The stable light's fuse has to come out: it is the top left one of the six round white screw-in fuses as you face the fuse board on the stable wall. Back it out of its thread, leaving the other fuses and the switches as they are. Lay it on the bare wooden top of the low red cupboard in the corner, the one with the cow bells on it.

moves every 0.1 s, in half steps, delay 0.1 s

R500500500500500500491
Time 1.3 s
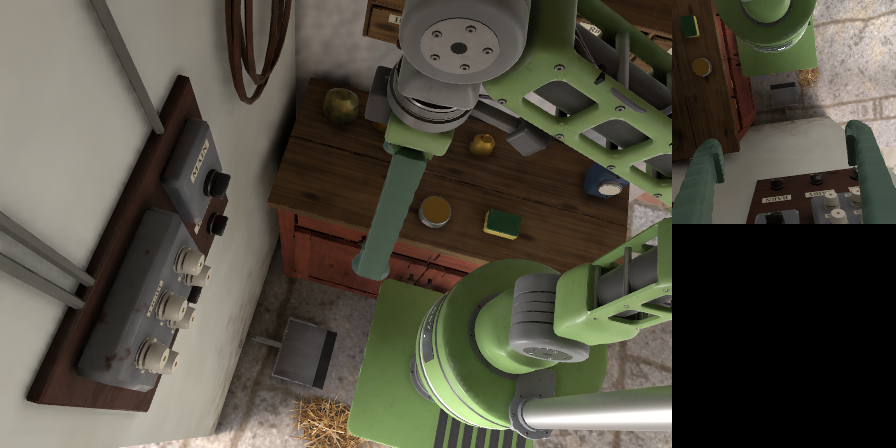C568 R524645315500600500475500403140e605611296

R492504493502502506500
R482512483507504512482
R477520473510504520500
R469524466512506526473
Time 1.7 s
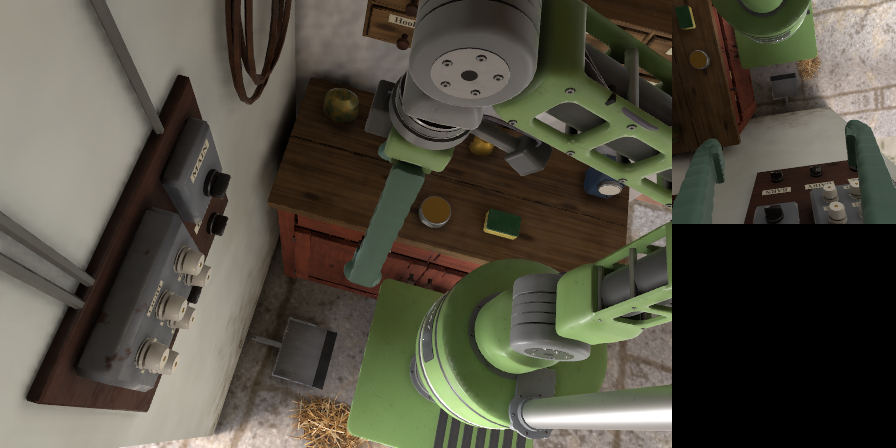C568 R520648312492600505472502404136e611611295

R465528464511508532500
R461530462511506534475
R458530461511506534500
R458530461509506536483
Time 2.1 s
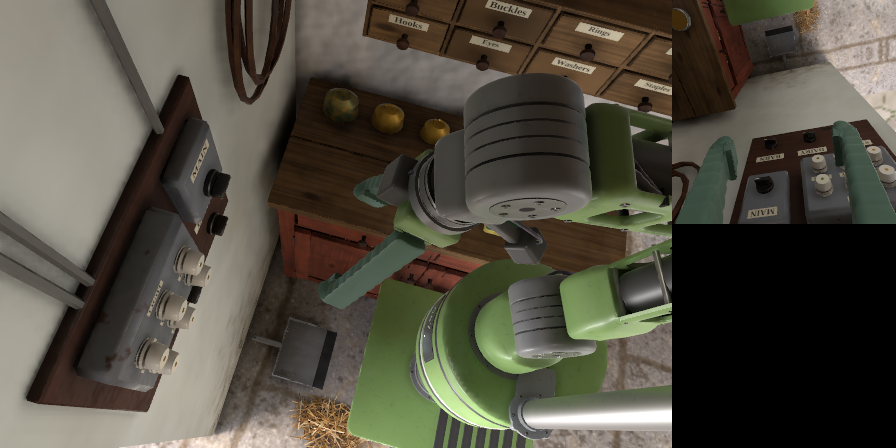C568 R512654304470594516466505406104e626613298

R457532463509506536500
R458532464508504537486
R457532463508504537500
R457532463507502535487
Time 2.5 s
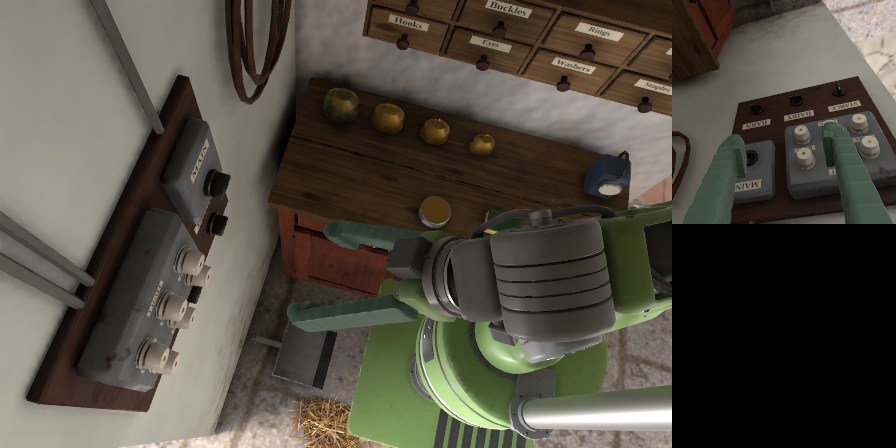C568 R503661296447581525461503408086e634615307

R455534464507502535500
R456534466505502536486
R455532464505500536500
R453532465507498535486
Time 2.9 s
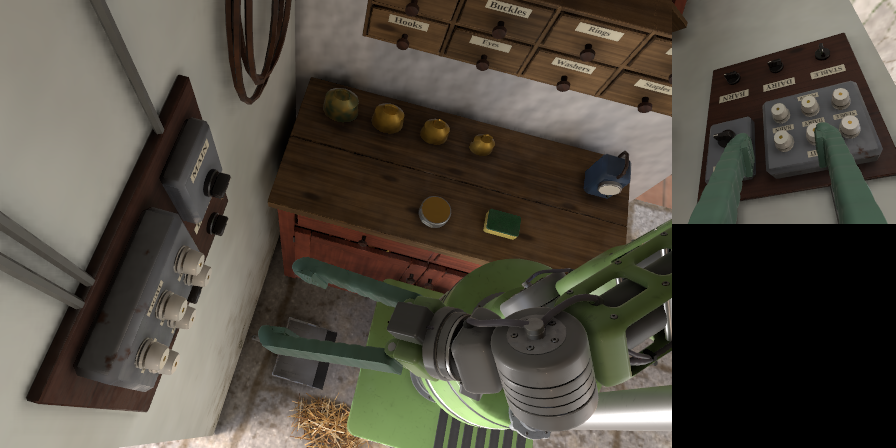C568 R493668288428562531459498409067e633616314

R452534466507498535500
R452534466505498536489
R449534469505496536500
R445532471505496536500
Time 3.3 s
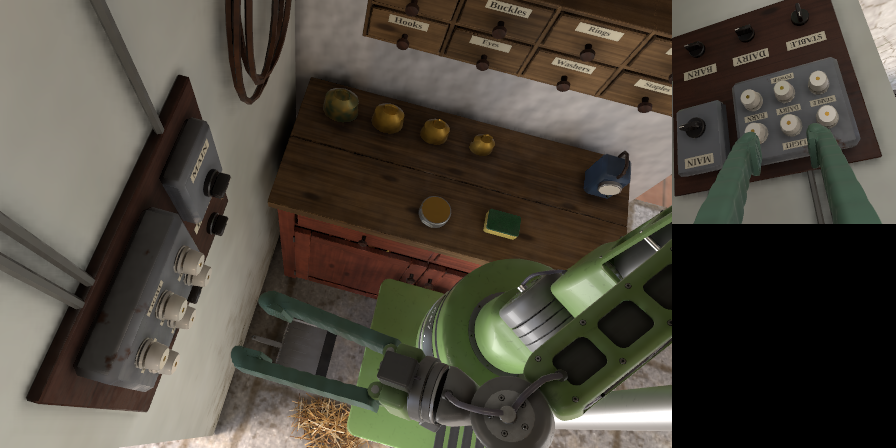C568 R482676281414539533461492408052e624613312

R441532472502496536500
R437532473502494536500
R439532476503492533500
R444528480503492530500
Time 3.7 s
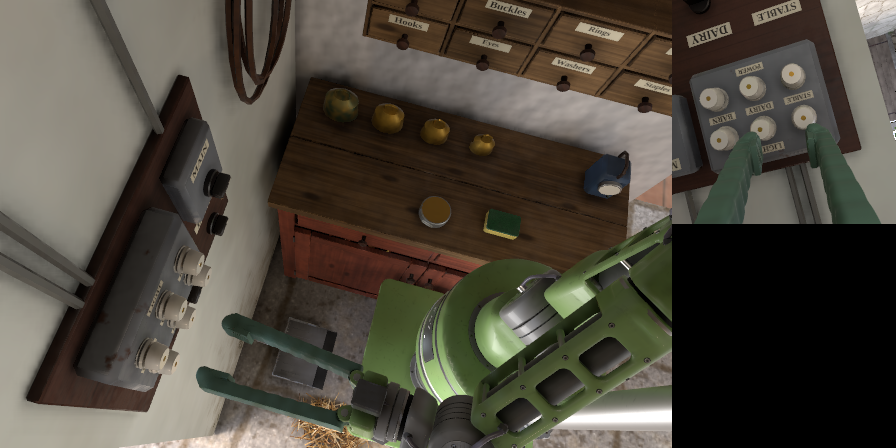C568 R470682276407517531466487407052e610611301

R455520484501492524500
R464516489500492520500
R478510494500494513500
hold
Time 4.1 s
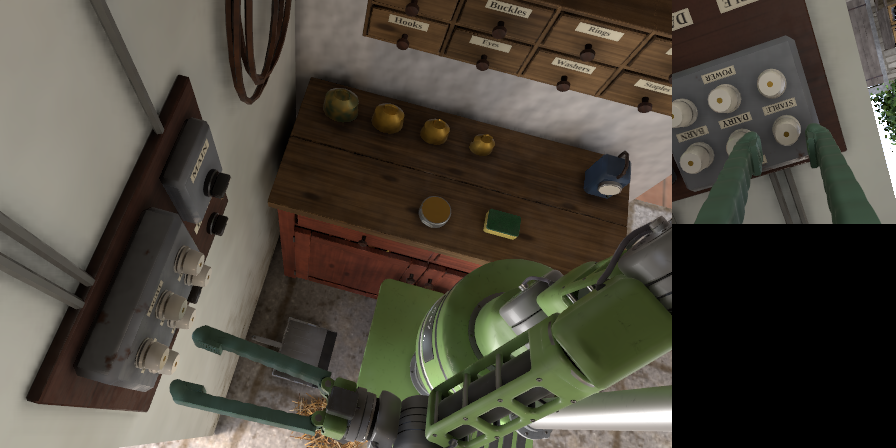C568 R460687273403500526474482405052e590612286

hold
hold
R498500501500500500494
R482502503
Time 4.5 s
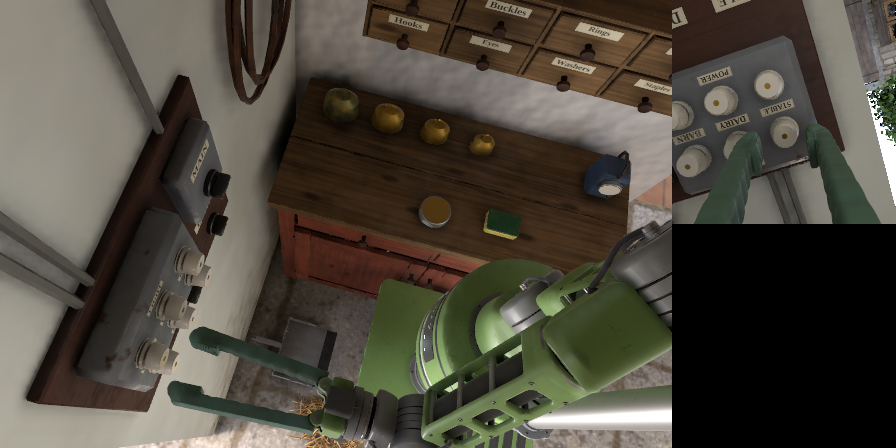C568 R460687272403500526475482405052e590612286

R470502507
R464502509
R468500507
R476500505
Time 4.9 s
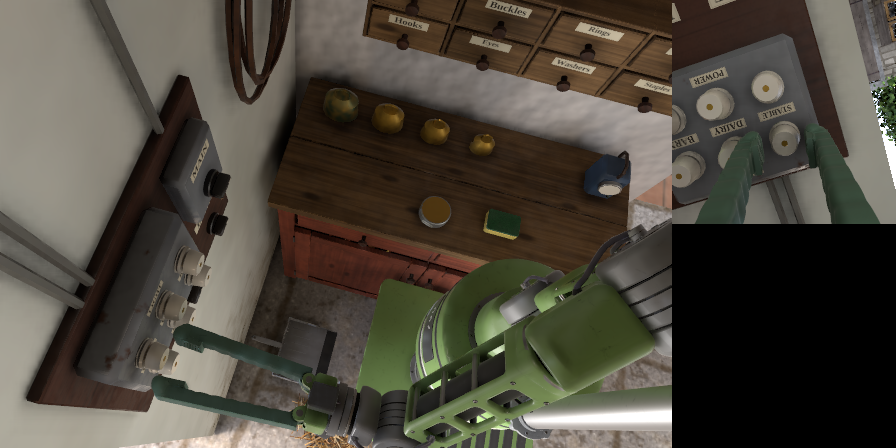C568 R453688274403500526475482405046e586613285

R484498505
R491500504
hold
hold
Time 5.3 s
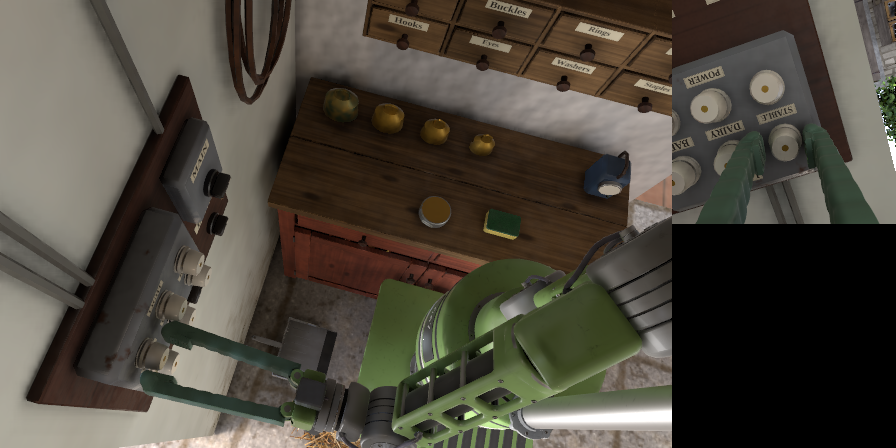C568 R451688275403500526475482405046e584613284

R502500499500500500460
R500500500500500500460
R500500500500500500460
hold
R500500500500500500460
R500500500500500500462
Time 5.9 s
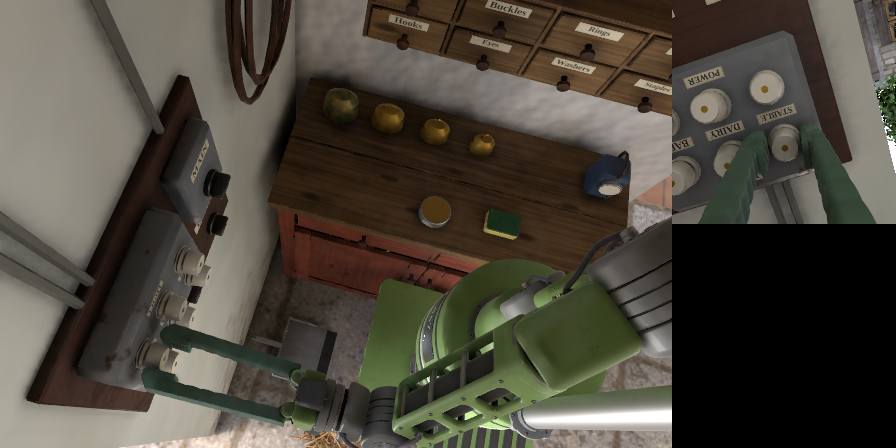C568 R451687275403500526475482405035e584613284

hold
hold
hold
hold
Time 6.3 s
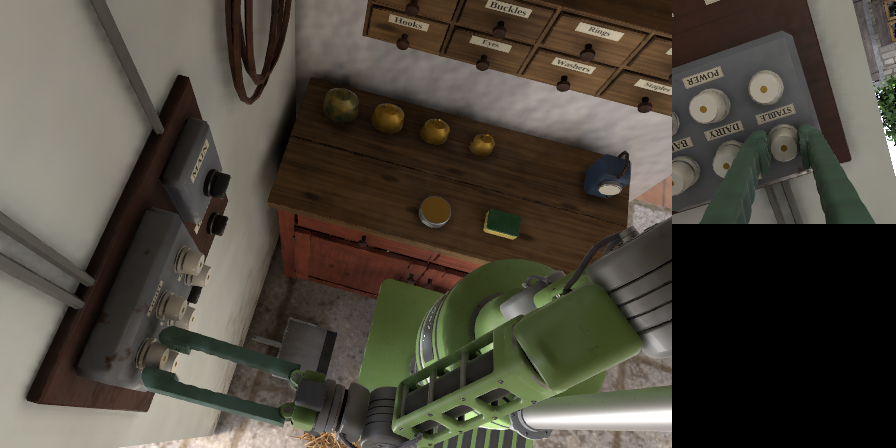C568 R451687275403500526475482405033e584613284

R501500502508500497500
R501500502544500489500
R501500502586500477500
R501500502605500473500
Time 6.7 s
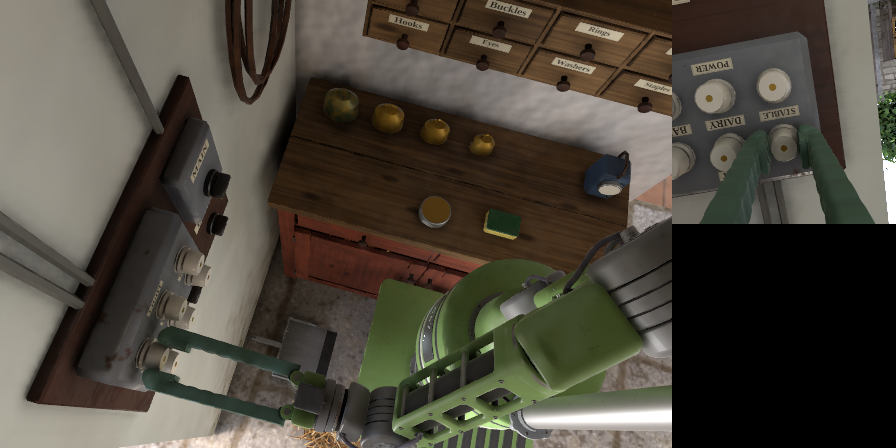C568 R451687275403500526475516404032e585613285

R501500502608500473500
R500500500608500473500
R500500500607500472500
R500500500605500473500
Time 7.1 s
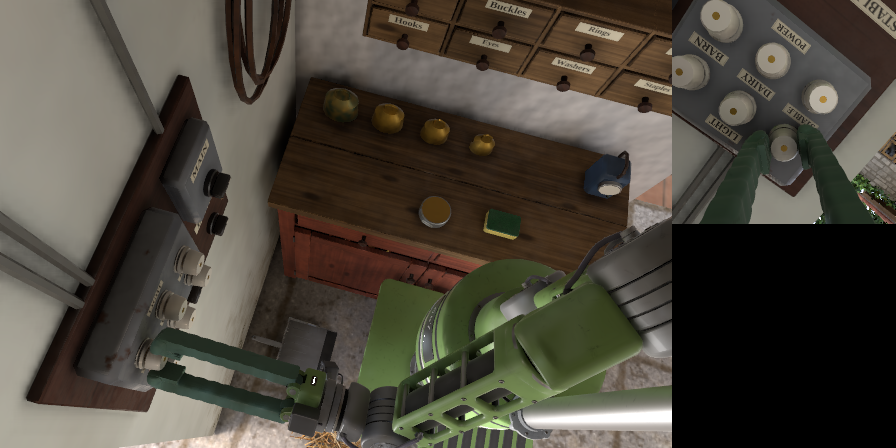C568 R451687275403500526486584447032e585613285

R500500500605500473500
R500500500607500472500
R500500500608500473500
R500500500607500472500
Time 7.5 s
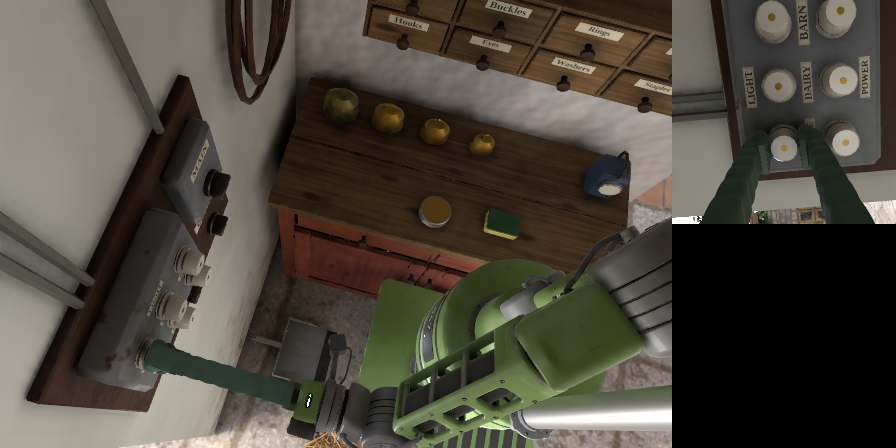C568 R451687275403500526506597525032e584613284

R500500500607500472500
R500500500607500472500
R500502500607500472500
R500502500607500472500
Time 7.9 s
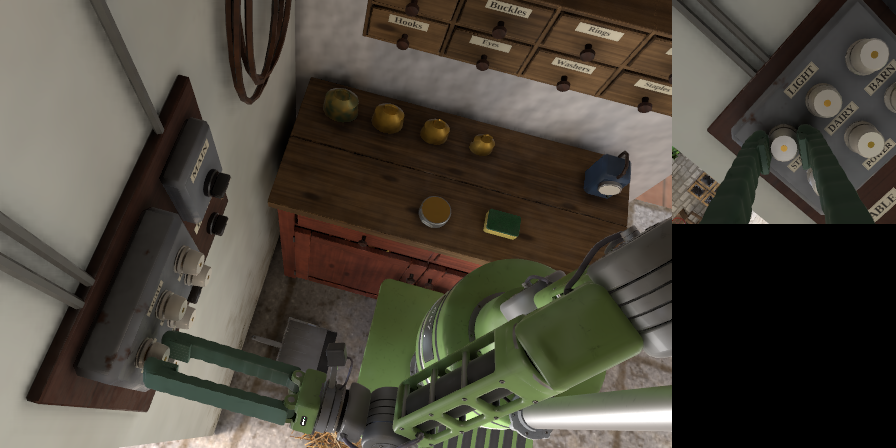C568 R451687275403500525523546586032e585613284

R501502502607500472500
R501502502607500472500
R501502502607500472500
R501502502605500473500
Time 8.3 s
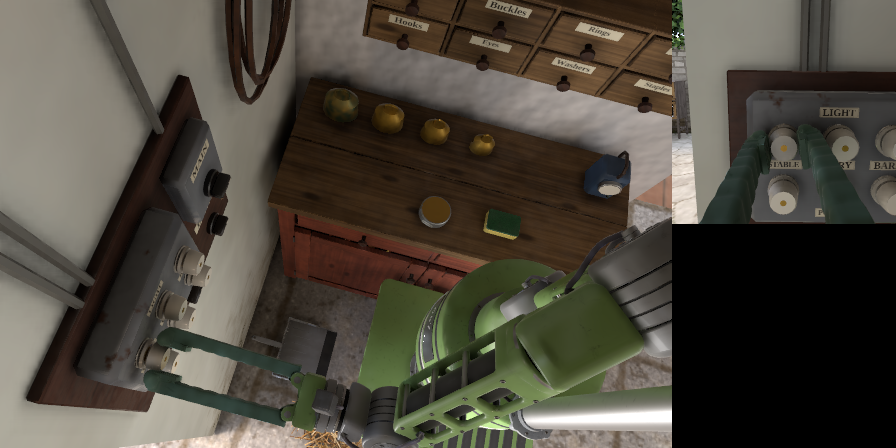C568 R451687275403500525524465591032e585613285

R501502502605500473500
R501502502607500472500
R501502502601500474512
R501502502563500484500
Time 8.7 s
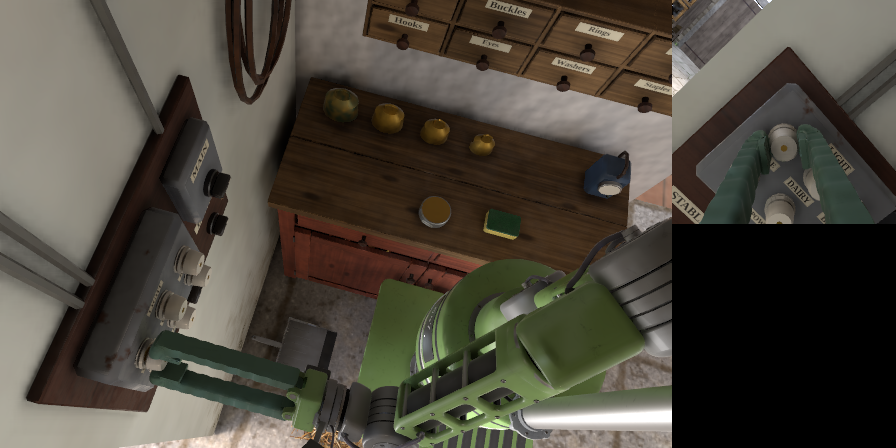C568 R451687274403500525510408538032e585613285

hold
hold
hold
hold
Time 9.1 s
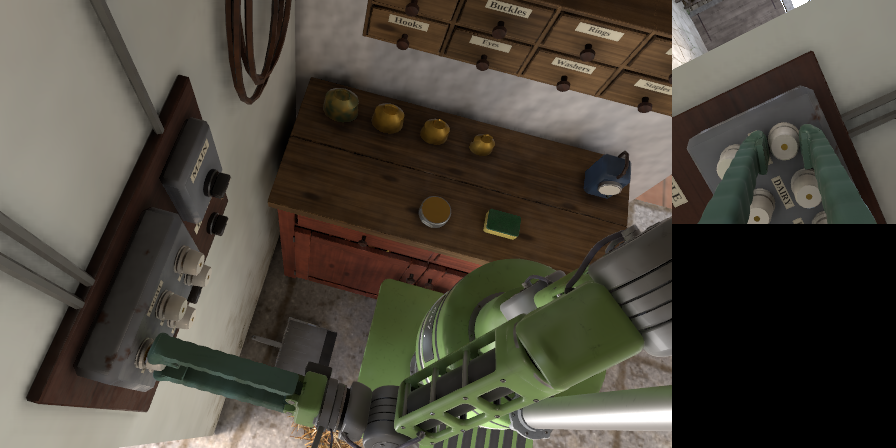C568 R451688275403500525508405529041e585613285

R500498500491500502500
R500498500456500511500
R500498500416502521500
R499500498397500526500
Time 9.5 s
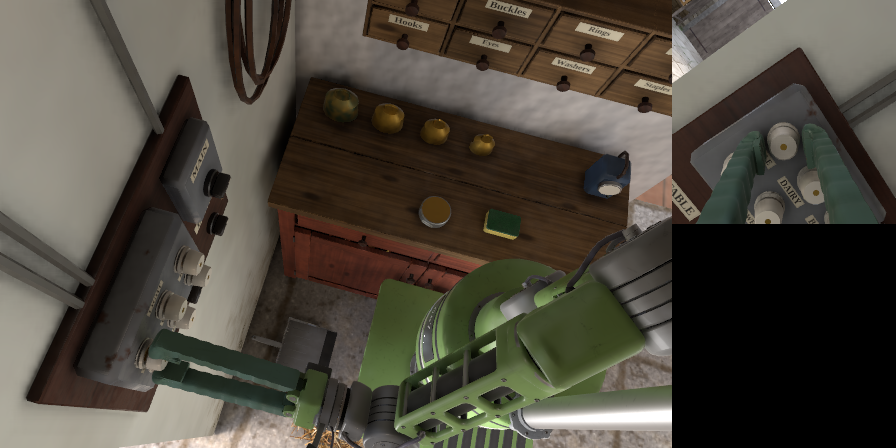C568 R451687275403500526515420558044e585613285

R499500498393500528500
R501500502393500528500
R500500500395500527500
R500500500394500526500
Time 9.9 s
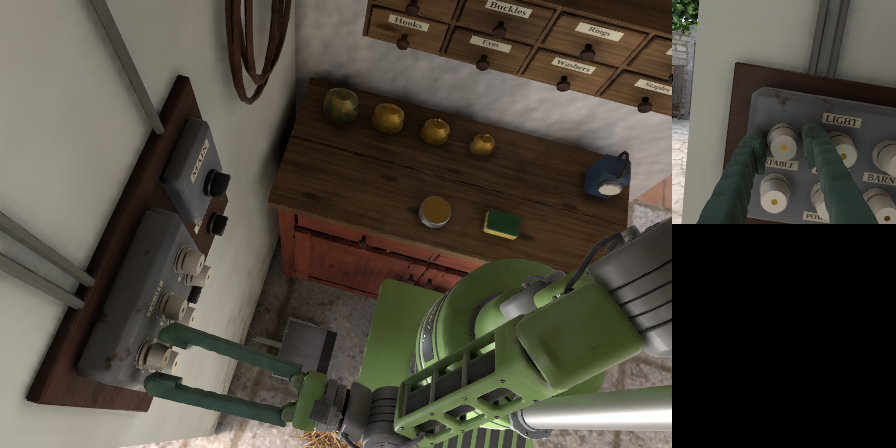C568 R451687275403500525525491596044e585613285

R500500500392500527500
R501500502393500528500
R500500500395500527500
R499500498394500526500
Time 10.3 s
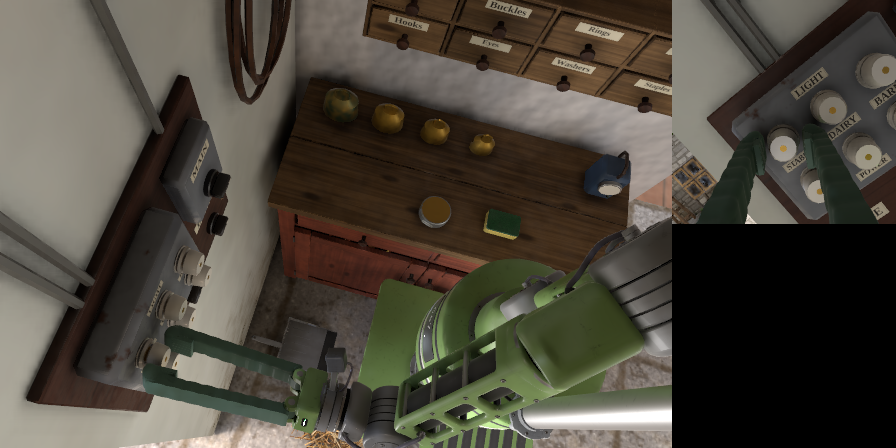C568 R451687275403500525518567572044e585613285

R500500500392500527500
R500500500393500528500
R500502500395500527500
R500502500394500526500
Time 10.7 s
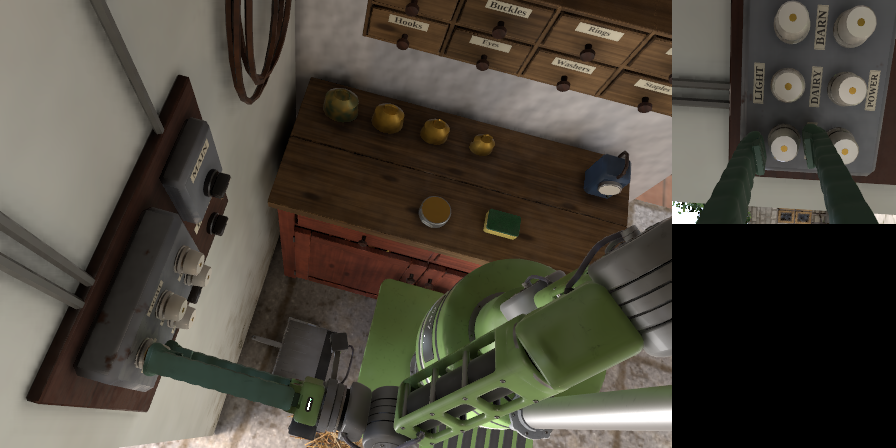C568 R451688275403500525500600500044e585613285

R500500500392500527500
R500498500392500527500
R500500500395500527500
R500500500395500527500
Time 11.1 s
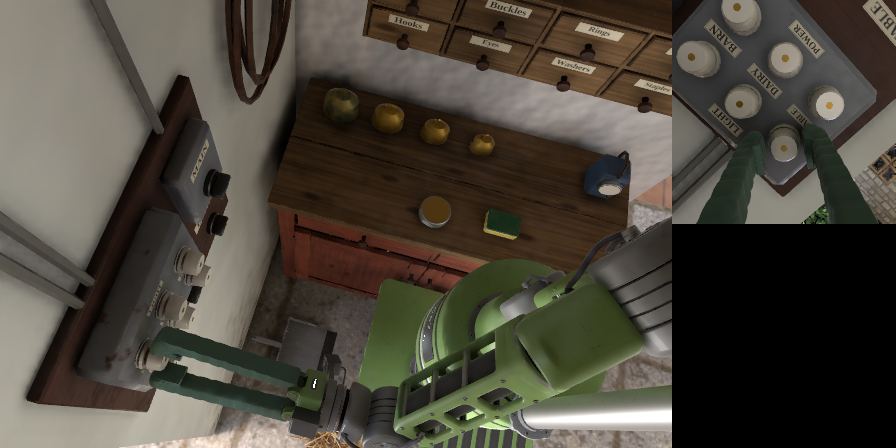C568 R451687275403500525481567428044e585613285

R500500500401500525500
R500500500437500516500
hold
hold
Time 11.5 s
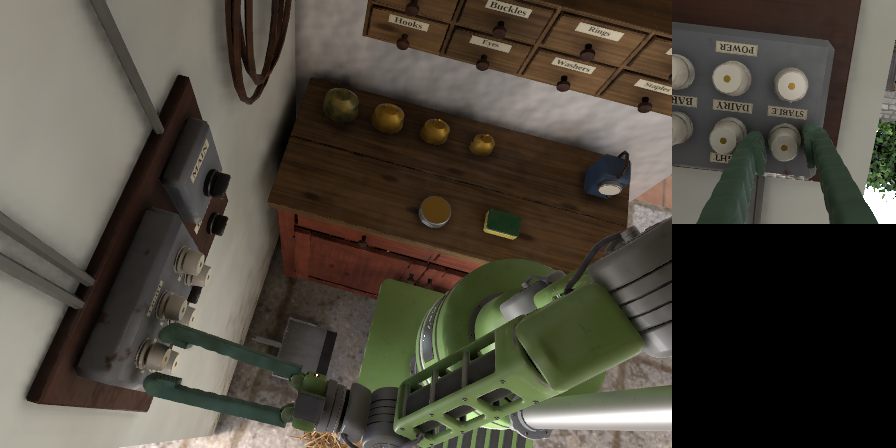C568 R451687275403500526475523406044e585613285

R500500500500500500460
R500500500500500500460
R500500500500500500460
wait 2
R500500500500500500461
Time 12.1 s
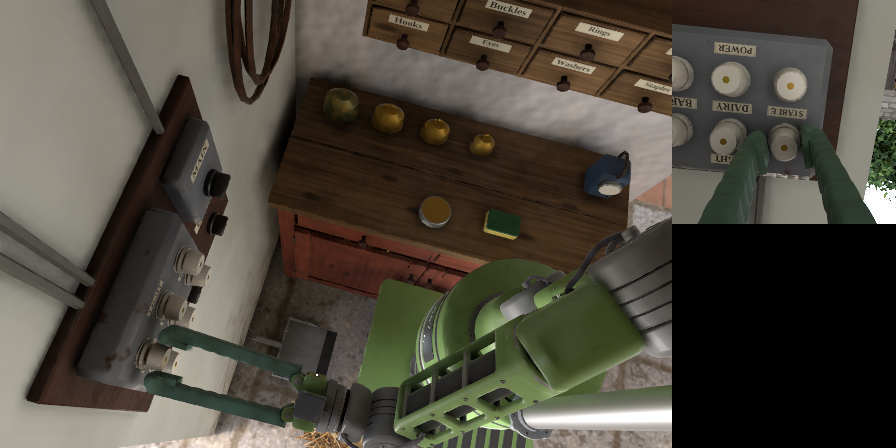C568 R451687275403500526475523406035e585613285

hold
hold
hold
hold
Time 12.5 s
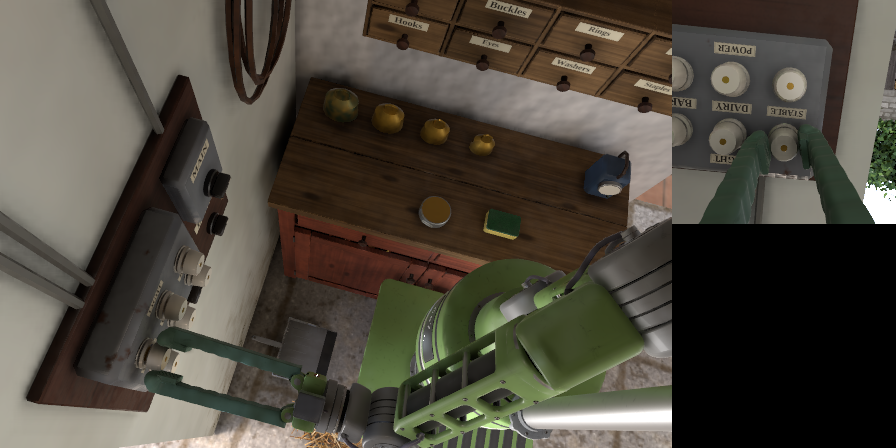C568 R451687275403500526475523406033e585613285

R500500500509500498500
R501500502546500488500
R501500502584500479500
R501500502603500474500
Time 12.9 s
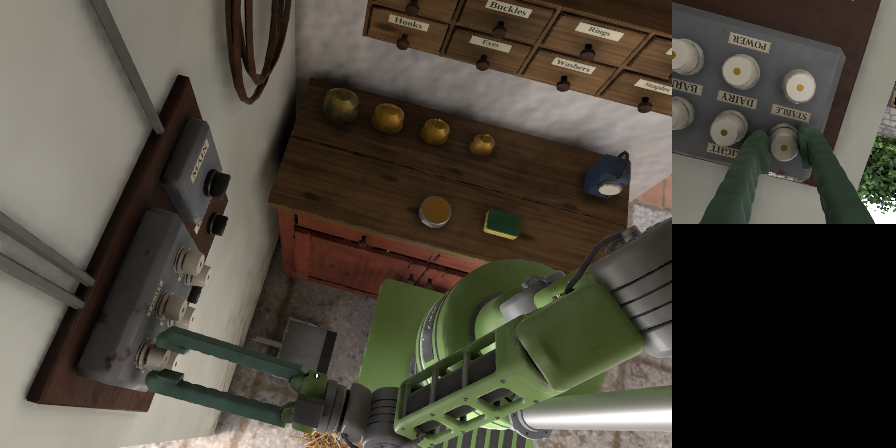C568 R451687275403500526478555419033e585613284

R501500502607500472500
R500500500605500473500
R501500502605500473500
R500500500607500472500
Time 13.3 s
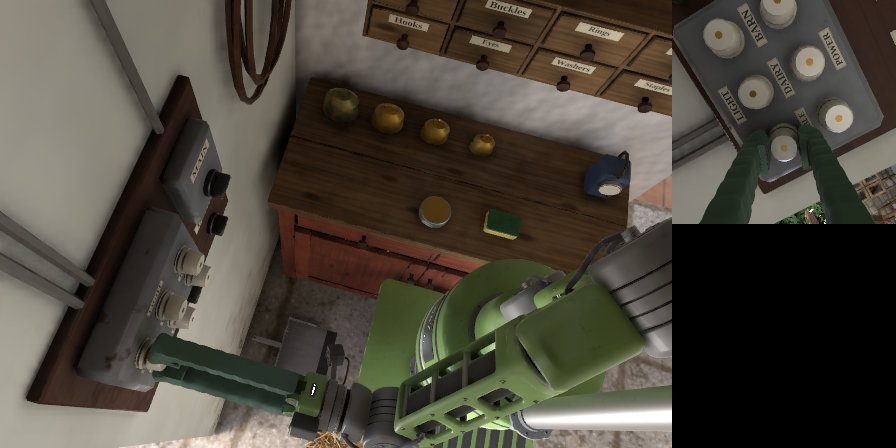C568 R451687275403500525493596475033e585613285

R501500502607500472500
R501500502607500472500
R501500502607500472500
R501500502607500472500
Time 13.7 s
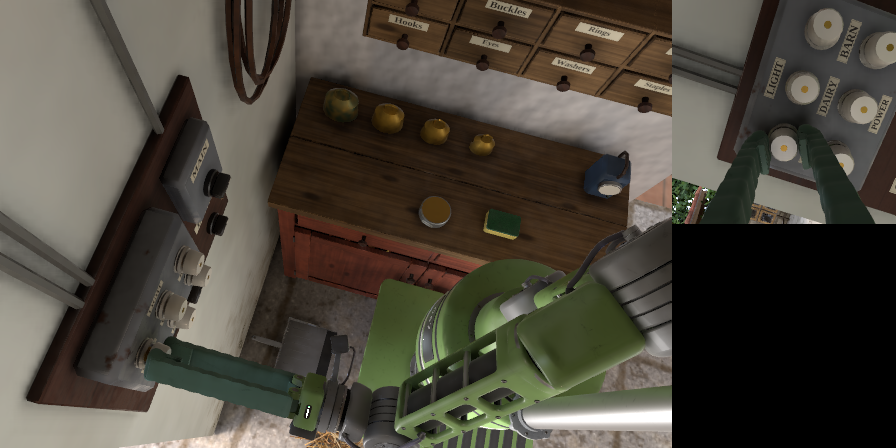C568 R452687275403500525516578560033e585613285

R501500502607500472500
R501500502608500473500
R501500502606500474500
R501500502605502473500
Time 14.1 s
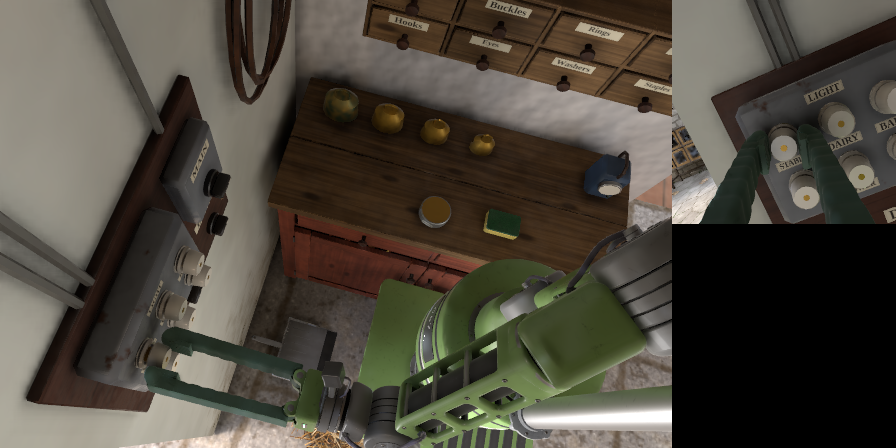C568 R452687274403500525525506597033e585613285

R501500502607500472500
R501500502608500473500
R503500500606500474500
R503500500605500473500
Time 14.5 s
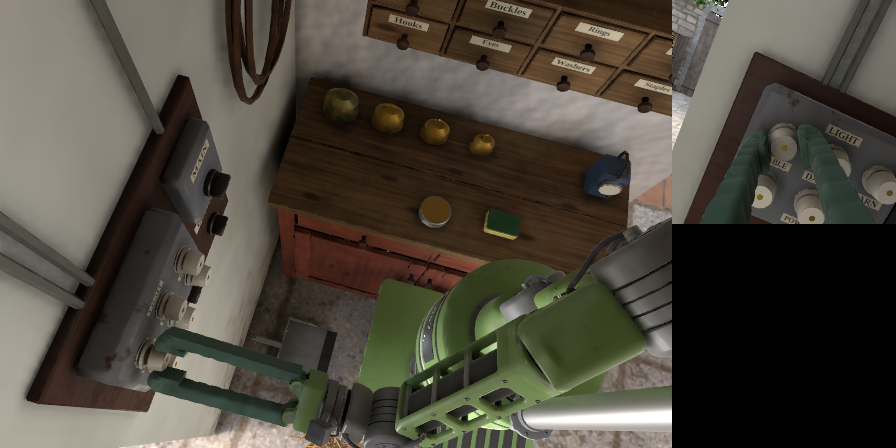C568 R452687274403500525518430569033e585613285

R506500501599500475500
R506500501563500484500
hold
hold
